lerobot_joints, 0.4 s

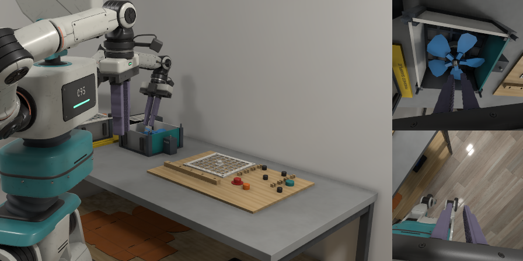R joints 137 44 -99 113 -49 100 -111, 330 -174 1189, 0 0 -100, 0 -100 0, 26. L joints 59 105 -84 47 -60 103 18, 109 699 959, -10 -43 -90, 97 -23 0, 15. Torso joints 390. Base. Camera 761 -1283 1521, -21 94 -27, 97 23 2
{"right_j1.pos": 137.4, "right_j2.pos": 44.3, "right_j3.pos": -99.1, "right_j4.pos": 112.9, "right_j5.pos": -49.4, "right_j6.pos": 99.6, "right_j7.pos": -110.6, "right_grip.pos": 20, "left_j1.pos": 58.7, "left_j2.pos": 104.5, "left_j3.pos": -83.7, "left_j4.pos": 47.0, "left_j5.pos": -60.0, "left_j6.pos": 103.1, "left_j7.pos": 17.6, "left_grip.pos": 12, "t1.pos": 389.6, "forward.pos": 0.0, "left.pos": 0.0, "turn_left.pos": 0.0}

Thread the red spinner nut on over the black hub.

{"right_j1.pos": 137.4, "right_j2.pos": 44.4, "right_j3.pos": -99.1, "right_j4.pos": 112.9, "right_j5.pos": -49.5, "right_j6.pos": 99.5, "right_j7.pos": -110.6, "right_grip.pos": 20, "left_j1.pos": 59.6, "left_j2.pos": 108.0, "left_j3.pos": -72.5, "left_j4.pos": 65.2, "left_j5.pos": -66.8, "left_j6.pos": 104.4, "left_j7.pos": 25.9, "left_grip.pos": 15, "t1.pos": 389.9, "forward.pos": -0.3, "left.pos": 0.0, "turn_left.pos": 0.0}
